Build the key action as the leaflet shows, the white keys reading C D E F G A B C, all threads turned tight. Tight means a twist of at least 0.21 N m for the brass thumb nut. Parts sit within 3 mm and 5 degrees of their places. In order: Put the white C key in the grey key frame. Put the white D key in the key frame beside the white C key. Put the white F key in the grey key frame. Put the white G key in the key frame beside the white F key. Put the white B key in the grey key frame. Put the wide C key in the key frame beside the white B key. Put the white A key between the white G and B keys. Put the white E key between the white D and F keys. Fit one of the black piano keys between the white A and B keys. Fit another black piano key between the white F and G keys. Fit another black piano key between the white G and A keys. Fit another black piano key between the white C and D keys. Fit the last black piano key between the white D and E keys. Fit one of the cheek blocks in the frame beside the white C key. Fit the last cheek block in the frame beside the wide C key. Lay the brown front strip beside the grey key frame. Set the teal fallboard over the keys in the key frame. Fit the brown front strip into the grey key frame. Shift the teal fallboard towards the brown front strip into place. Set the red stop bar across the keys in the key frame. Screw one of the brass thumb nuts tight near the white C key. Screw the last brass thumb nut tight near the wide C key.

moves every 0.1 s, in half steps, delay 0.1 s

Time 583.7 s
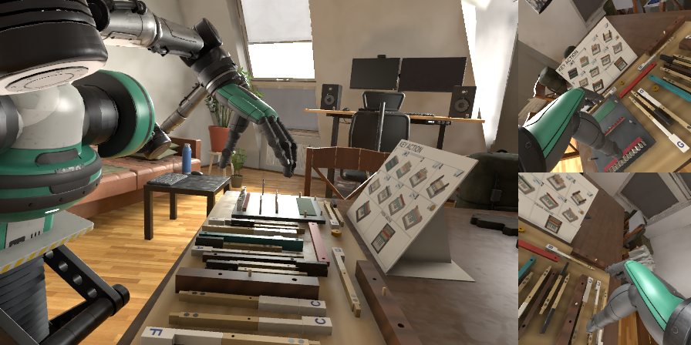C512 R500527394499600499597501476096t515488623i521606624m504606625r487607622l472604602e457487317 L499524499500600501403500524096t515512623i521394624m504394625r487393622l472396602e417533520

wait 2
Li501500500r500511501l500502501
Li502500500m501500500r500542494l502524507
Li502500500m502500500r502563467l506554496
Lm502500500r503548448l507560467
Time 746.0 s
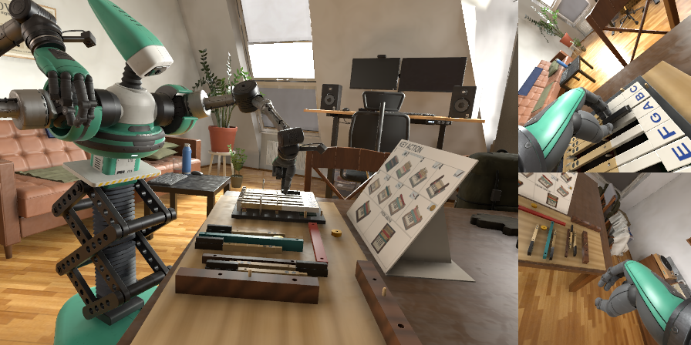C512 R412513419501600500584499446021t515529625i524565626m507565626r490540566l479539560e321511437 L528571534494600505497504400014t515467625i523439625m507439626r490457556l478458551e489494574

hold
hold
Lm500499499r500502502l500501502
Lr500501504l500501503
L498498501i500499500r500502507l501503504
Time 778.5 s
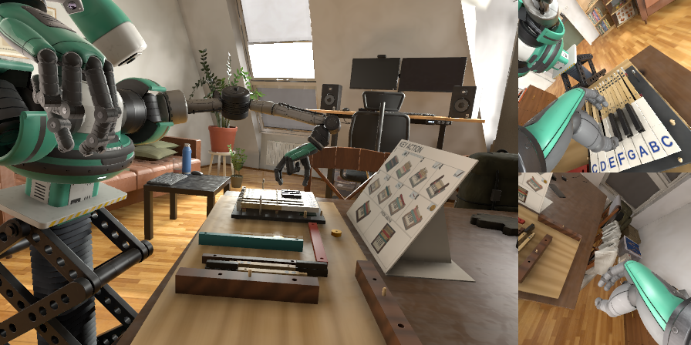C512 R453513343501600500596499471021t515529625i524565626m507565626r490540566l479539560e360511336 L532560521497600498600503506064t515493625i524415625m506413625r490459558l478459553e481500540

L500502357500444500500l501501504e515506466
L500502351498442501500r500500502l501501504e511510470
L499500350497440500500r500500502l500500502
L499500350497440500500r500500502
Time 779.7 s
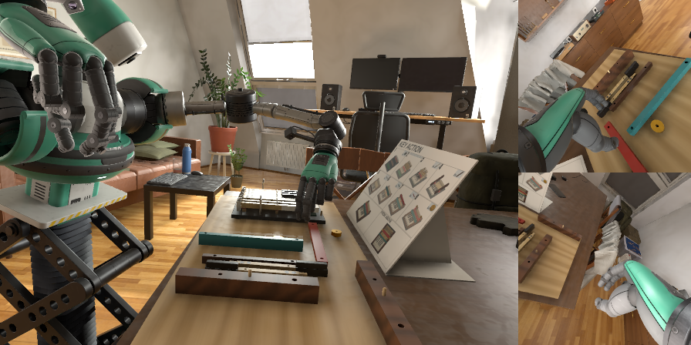C512 R453513343501600500596499471021t515529625i524565626m507565626r490540566l479539560e360511336 L533558435498600496532504595065t515493625i524414625m506413625r490460566l478461560e487502516

L502546408496464498500e499510448
L502562445497476497500e501524467
L502560477e502526485
L502540493
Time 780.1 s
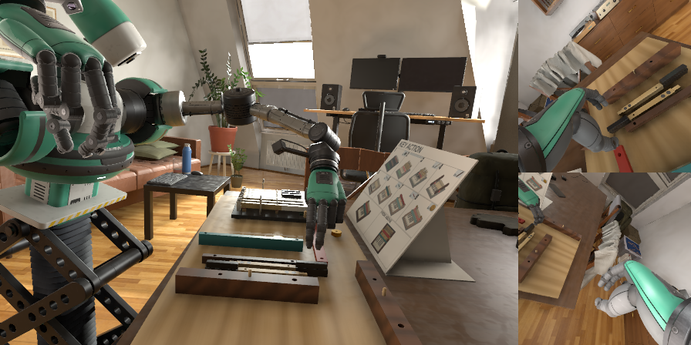C512 R453513342501600500596500471021t515529625i524565626m507565626r490540566l479539560e360511336 L533566415499600495506505600065t515493625i524414625m506413625r490460566l478461560e487504505

L500520500
hold
hold
L500500500t500499500i500503501m500502500
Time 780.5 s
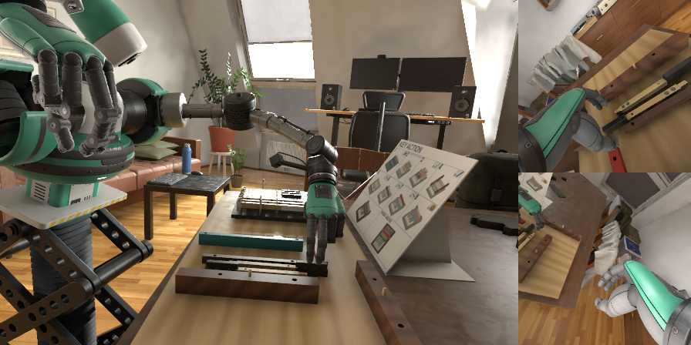C512 R453513342501600500596499471021t515529625i524565626m507565626r490540566l479539560e360511336 L533571414500600495504505600065t515493625i524414625m506413625r490460566l478461560e487506504

L500502500t500493500i500509501m500507500
L500504500t500489500i500513500m500512500
Lt500489500i500512500m500512500
L500502500498498501500t500490500i500512500m500512500
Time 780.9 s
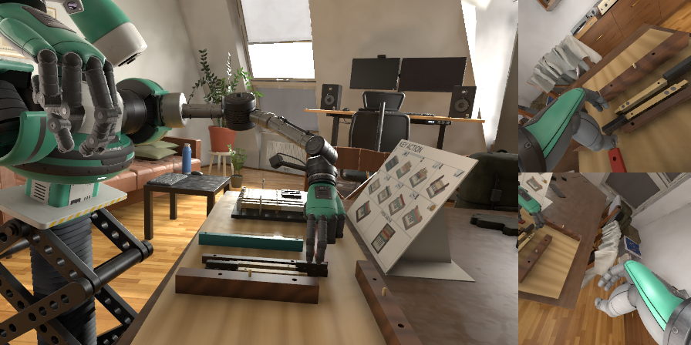C512 R453513342501600500596499471021t515529625i524565626m507565626r490540566l479539560e360511336 L534572414500600495505505600051t515487625i524423626m506420625r490460566l478461560e487506504

Lt500490500m500512500
L500502503t500490500i499506500m500505500
L500502503t500497500i499502500m500502500
L500502500499500498500t500497499i499505499m500503499l501500499
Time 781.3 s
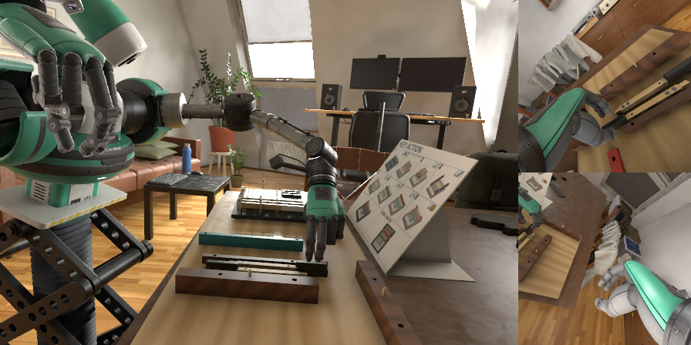C512 R453513342501600500596499471021t515529625i524565626m507565626r490540566l479539560e360511336 L534572414500600494504506600025t515475625i524435626m506435625r490460566l478461560e487507504

L500502500t500498500i500501500m500503500l501500500
L500502500t500497500i500501500m500501500
Lt500493498i500502499m500502499r500500499l500500499
L500502500t500499500i501500500m500501500r500499500l499500500
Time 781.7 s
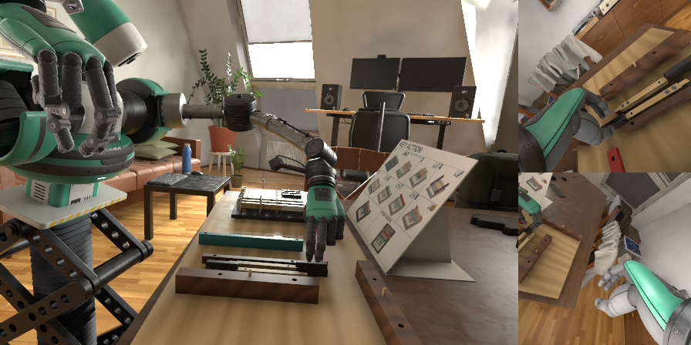C512 R453513342501600500596499471021t515529625i524565626m507565626r490540566l479539560e360511336 L534573414500600493504507600019t515471624i523437626m506437625r490460566l479461560e487507505

L498504501t500500501m500500501r500500501l500500501
L498510501t500502501m500499501r500500501l500500501
L500516500i500499500
L500522500
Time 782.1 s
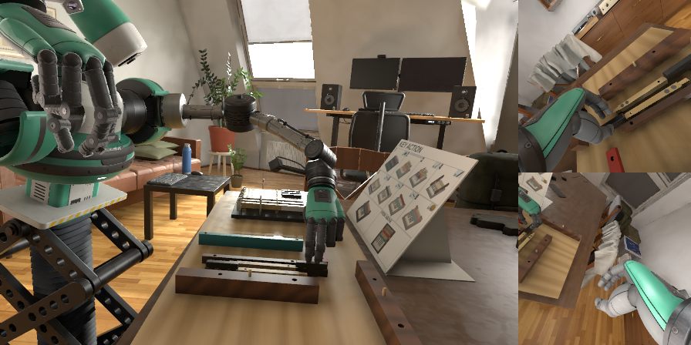C512 R453513342501600500596499471021t515529625i524565626m507565626r490540566l479539560e360511336 L534574414500600493504507600017t515470625i524438625m506437626r490460566l479461560e487508505

L500522500
L500516500
hold
hold
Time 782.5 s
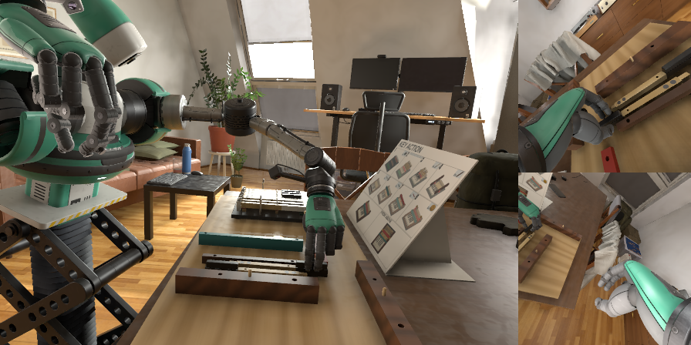C512 R453513342501600500596499471021t515529625i524565626m507565626r490540566l479539560e360511336 L534578414500600493504507600018t515470624i524437625m506437626r490460566l478461560e487510504

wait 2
Lt500497500i500503500m500504500
Lt500495500i500505500m500506500
Lt500495500i500505500m500506500
Lt500495500i500505500m500506500
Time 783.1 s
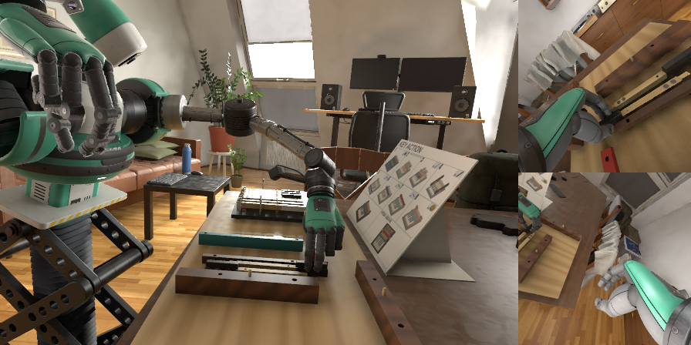C512 R453513342501600500596499471021t515529625i524565626m507565626r490540566l479539560e360511336 L534578414500600493504507600012t515467625i524440625m506440626r490460566l478461560e487511504

Lt500500499i500505500m500501499
Lt500496498i499502499m500503498
Lt501488496i499503498m499506497r500500498l501500498
Lt502482494i498506497m499508496r500500497l501500497
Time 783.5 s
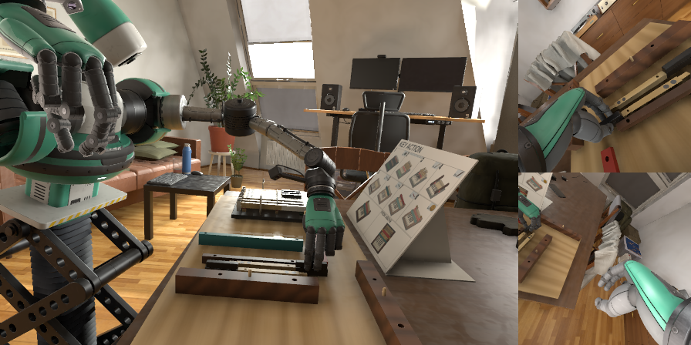C512 R453513342501600500596499471021t515529625i524565626m507565626r490540566l479539560e360511336 L534578414500600493504507600009t515467624i524443626m506443625r490460566l478461560e487510504

L500496500t502481494i498507497m499508496r500500497
L498478501i498508497m500509496r500500497l501500497
L498454501r500500497e500470506
L500418503t501483494r500500497l501500498e498450510
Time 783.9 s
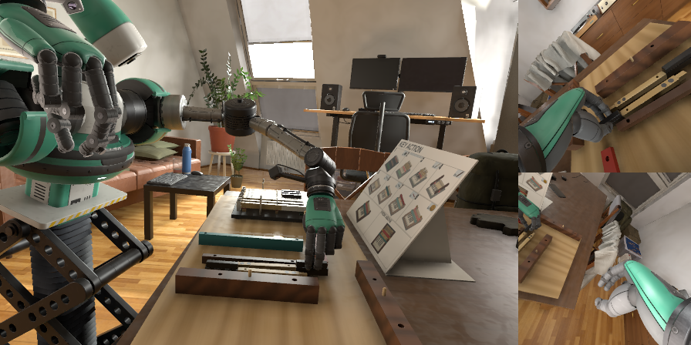C512 R453513342501600500596500471021t515529625i524565626m507565626r490540566l479539560e360511336 L534577414500600493504507600006t515464624i523443625m506443625r490460563l479461557e487510504

L501392510r500500497l500500498e496440517
L499392541e495442546
L499412578501500502500r500499497l500500498e494452575
L499450615501500504500e487470604
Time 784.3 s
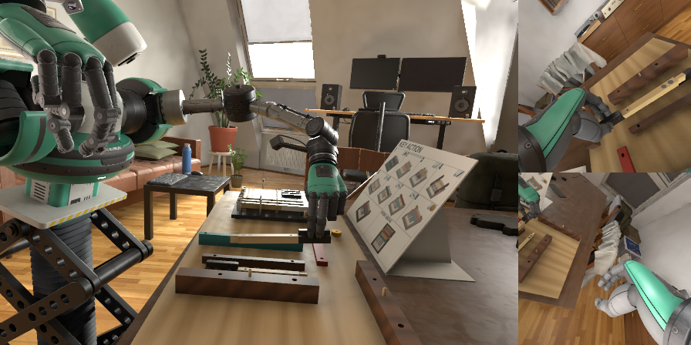C512 R453513342501600500596499471021t515529625i524565626m507565626r490540566l479539560e360511336 L533559417501600493504507600006t515464624i523443625m507444625r490460559l479461554e486499509

L498480637e482486616
L497498649501500504500r499499499l500499499e475500620
L497500651501500504500e467504614
L499500650502500506500e459508605
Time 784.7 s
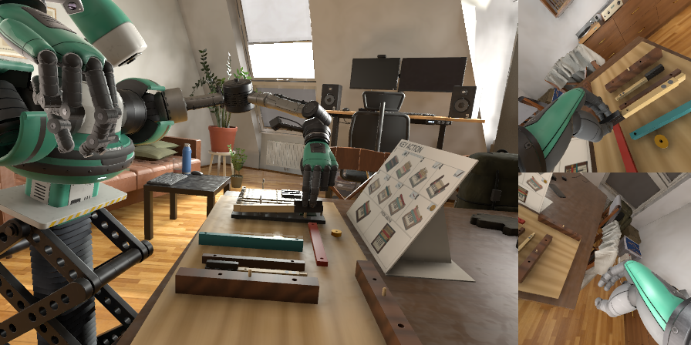C512 R453513343500600500596500471021t515529625i524565626m507565626r490540566l479539560e360511336 L533552442500600493503507600006t515464624i523443625m507444625r490459557l479460552e483495531

L497500651i499508497r500499499l500499499e455514598
L497502651502500506500e453520589
L499502650e451522580
L499500644501500504500e449514569
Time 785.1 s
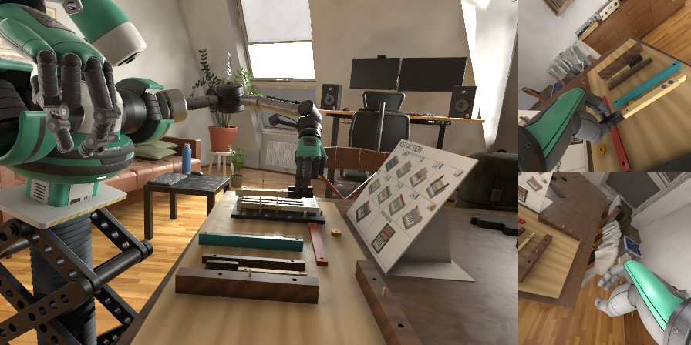C512 R453513343501600500596500471021t515529625i524565626m507565626r490540566l479539560e360512336 L532552472497600494503506600006t515464624i524443625m507444625r490458556l478459551e474497552

L498504635501500504500
L498524610501500504500
L500548582
L500554545
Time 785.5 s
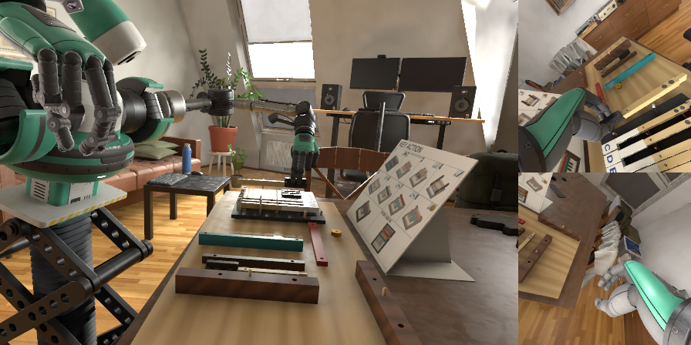C512 R453513343501600500596499471021t515529625i524565626m507565626r490540566l479539560e360511336 L531553498495600494502506600006t515464624i524443625m507443625r490458556l478459551e465501564

L500544518
L500524503
hold
hold
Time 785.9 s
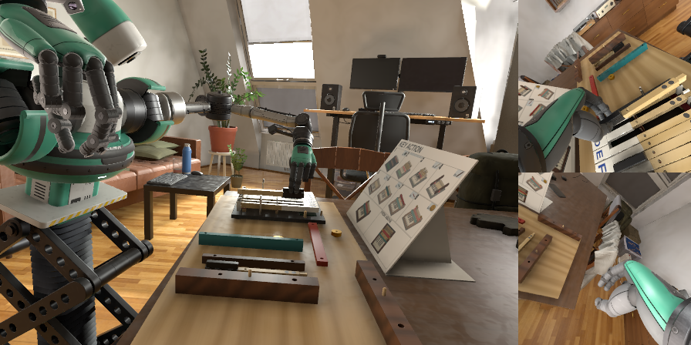C512 R453513343501600500596500471021t515529625i524565626m507565626r490540566l479539560e360511336 L531562504494600494502506600006t515464624i524443625m507443625r490458556l478459551e463504565

hold
L500500500
L499504498500502500500
L499508498500504500500
L499512498500504500500
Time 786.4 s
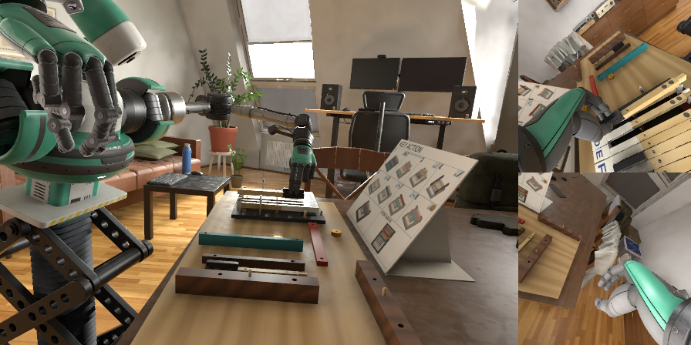C512 R453513343501600500596499471021t515529625i524565626m507565626r490540566l479539560e360511336 L531562504495600495503506600006t515464624i524443625m507443625r490458556l478459551e464504565

L499512498500504500500
L499512498499504498500
L499510498
L498510501500502500500
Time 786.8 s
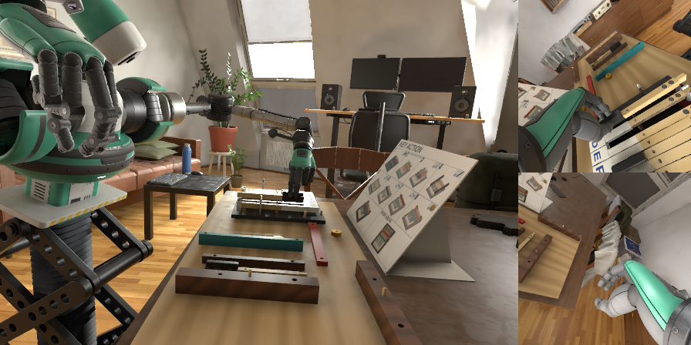C512 R453513343501600500596499471021t515529625i524565626m507565626r490540566l479539560e360511336 L531565504495600495506506600006t515464624i524443625m507443625r490458556l478459551e464505564

L498510501
L500510503500498500500
L500508503500496500500
hold
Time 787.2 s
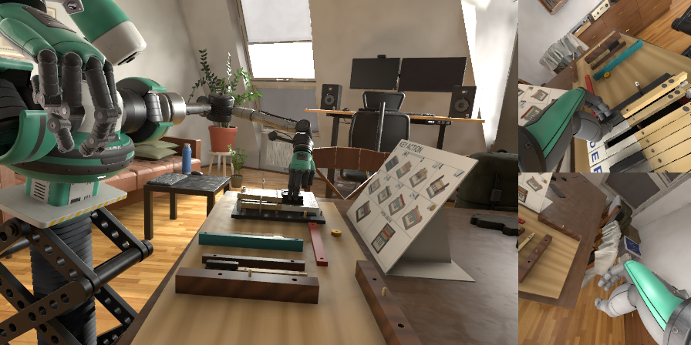C512 R453513342501600500596499471021t515529625i524565626m507565626r490540566l479539560e360511336 L531567504495600494506506600006t515464624i524443625m507443625r490458556l478459551e465506564

L498504501
L497504500500502500500
L497502497500504500500
L497502497500506500500
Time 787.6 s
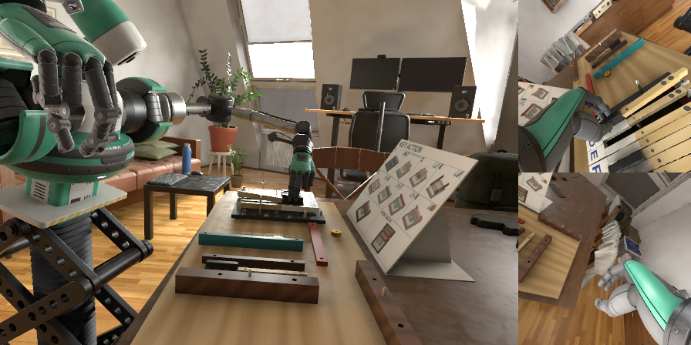C512 R453513342501600500596499471021t515529625i524565626m507565626r490540566l479539560e360511336 L531568504495600494505506600006t515464624i524443625m507443625r490458556l478459551e464506564

L497502497
L497504500500500500500
L497506503500496500500
L498510504
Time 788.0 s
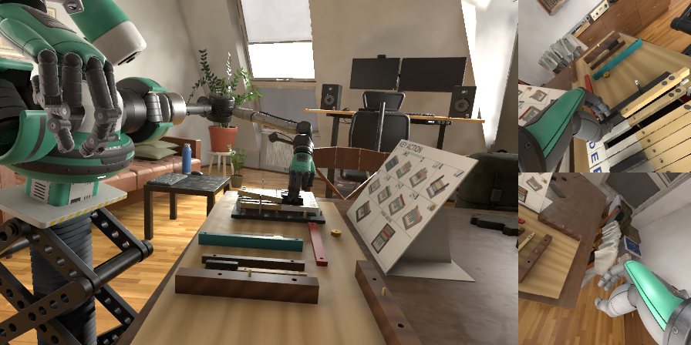C512 R453513342501600500596500471021t515529625i524565626m507565626r490540566l479539560e360511336 L531568504495600494507506600006t515464624i524443625m507443625r490458556l478459551e465506564

L497510503e500494500
L499496498e500500500
hold
L498494501
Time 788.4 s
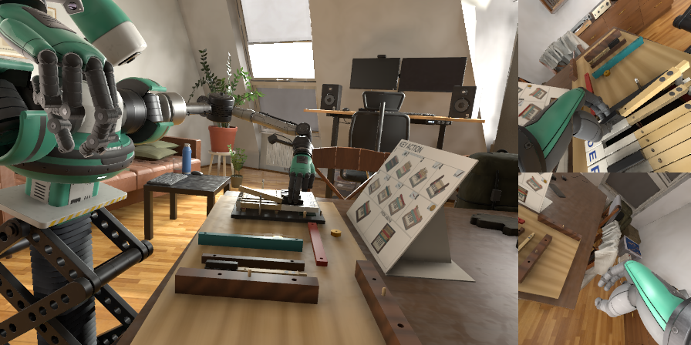C512 R453513342500600500596500471021t515529625i524565626m507565626r490540566l479539560e360511336 L531569504495600494506506600006t514464624i524443625m507443626r490458556l478459551e465506564

hold
hold
hold
L498498501
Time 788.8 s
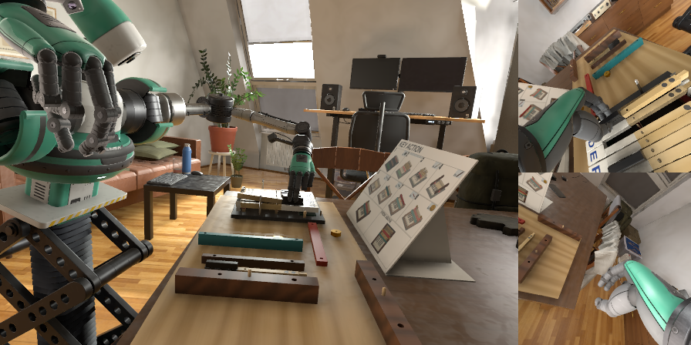C512 R453513343501600500596499471021t515529625i524565626m507565626r490540566l479539560e360511336 L531568504495600494506506600006t515464624i524443625m507443625r490458556l478459551e465506564

L497498505500498500500
L495500507500496500500
L496500501
L497502497
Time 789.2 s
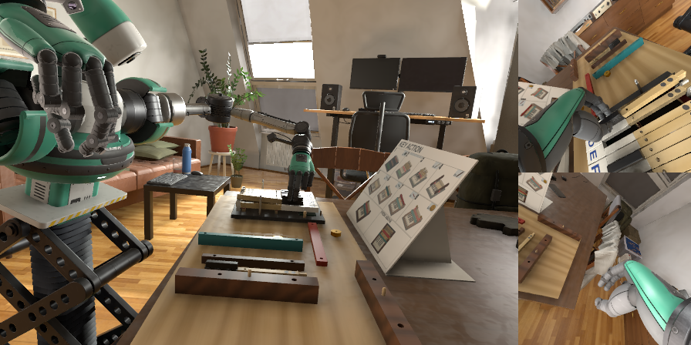C512 R453513342501600500596499471021t515529625i524565626m507565626r490540566l479539560e360511336 L531568505495600494504506600006t515464624i524443625m507443625r490458556l478459551e464506565

L502502499
hold
L497500503
hold
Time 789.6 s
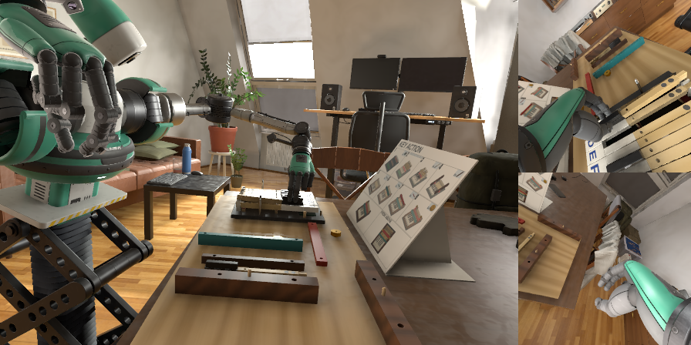C512 R453513342501600500596499471021t515529625i524565626m507565626r490540566l479539560e360511336 L531569505495600494504506600006t515464624i524443625m507443625r490458556l478459551e464506565

L499500498
hold
L501502502
hold
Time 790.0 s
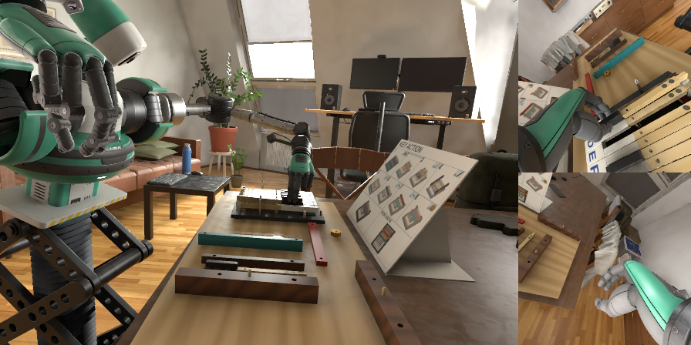C512 R453513342501600500596499471021t515529625i524565626m507565626r490540566l479539560e360511336 L531569504495600494504506600006t515464624i524443625m507443625r490458556l478459551e464507565

L500502500
L499502498
hold
hold
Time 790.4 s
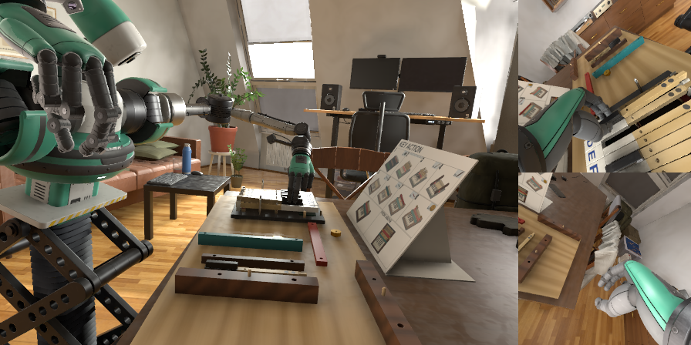C512 R453513342501600500596499471021t515529625i524565626m507565626r490540566l479539560e360511336 L531570505495600494504506600006t515464624i524443625m507443625r490458556l478459551e464507565

hold
L498496501
L498492501
L498488501498498501500t503483494r500499500l500499500
L500486503
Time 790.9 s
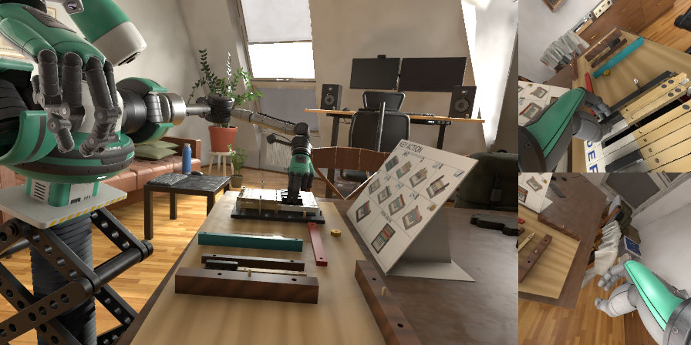C512 R453513342501600500596499471021t515529625i524565626m507565626r490540566l479539560e360511336 L531569505495600494504506600006t515464624i524443625m507443625r490458556l478459551e464507565

hold
L500496503
L498500501
L499500498500504500500
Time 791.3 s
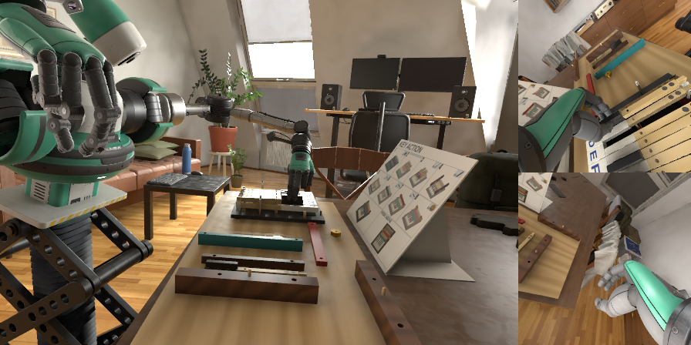C512 R453513342501600500596499471021t515529625i524565626m507565626r490540566l479539560e360511336 L530568505495600494503507600006t515464624i524443625m507443625r490457556l478458551e463507566

L499500496500506500500
hold
L499502498500500500500
L498504501500498500500
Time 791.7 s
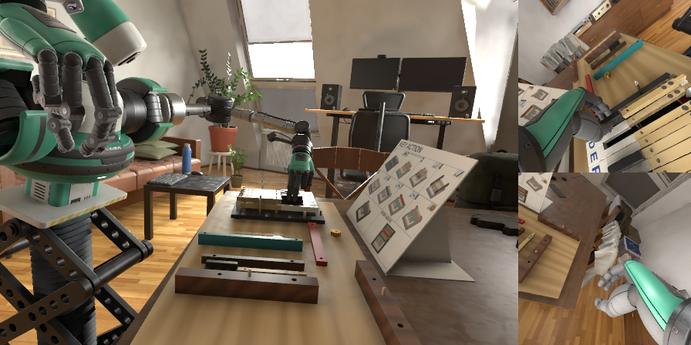C512 R453513343501600500596499471021t515529625i524565626m507565626r490540566l479539560e360511336 L530568504495600494506507600006t515465624i524443625m507443625r490457556l478458551e464507565

L500506503
L500508503500498500500
L498508501
L498508501
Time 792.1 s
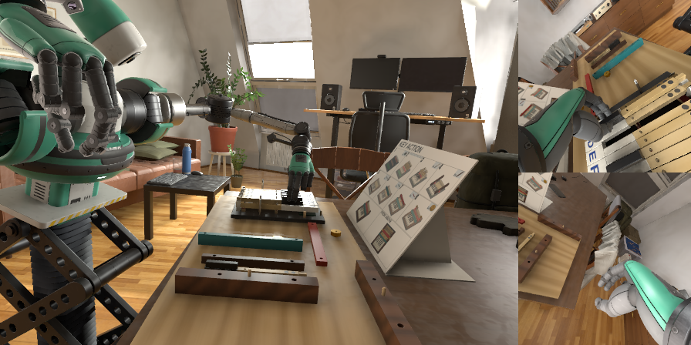C512 R453513343501600500596499471021t515529625i524565626m507565626r490540566l479539560e360511336 L531569505495600494505507600006t515464624i524443625m507443625r490457556l478458551e464507565

hold
hold
hold
Lt502488496i499505498m499506498
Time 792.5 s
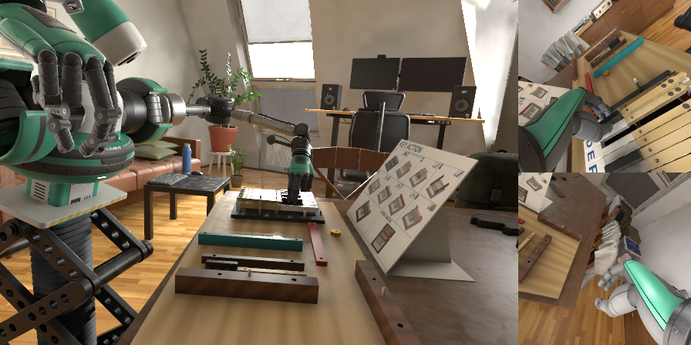C512 R453513342501600500596499471021t515529625i524565626m507565626r490540566l479539560e360511336 L531570505495600494504507600006t515464624i524443625m507443625r490457556l478458551e464507565

Lt500496499i500502499m500502499
Lt500501500i500499500m500499500
Lt500501500i500499500m500499500
Lt500502500i500498500m500498500
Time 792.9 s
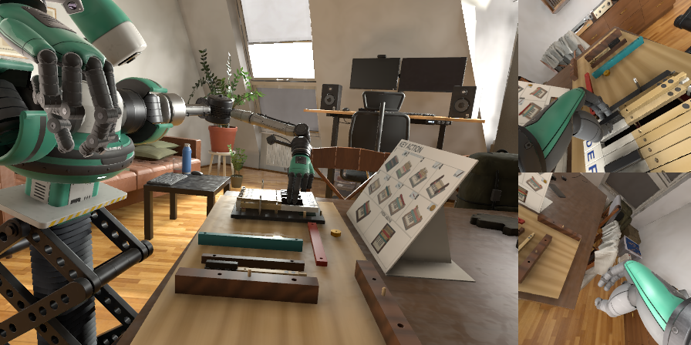C512 R453513342501600500596499471021t515529625i524565626m507565626r490540566l479539560e360511336 L530570505495600494505507600009t515466624i524441625m507442626r490457556l478458551e464507565

Lt500502500i500498500m500498500
Lt500503500i500497500m500497500
Lm500497500r500500501l500500501
Lm500497500r500501502l501502503
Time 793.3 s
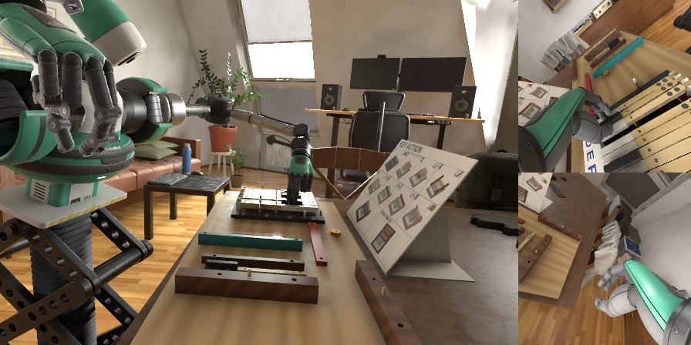C512 R453513343501600500596499471021t515529625i524565626m507565626r490540566l479539560e360511336 L530570505495600494504507600015t515469624i524438625m507439626r490457556l478458551e464507565

Lr500502506l501503504
Lr500501504l500501504
Ll500500503
Lr500500502l500500503
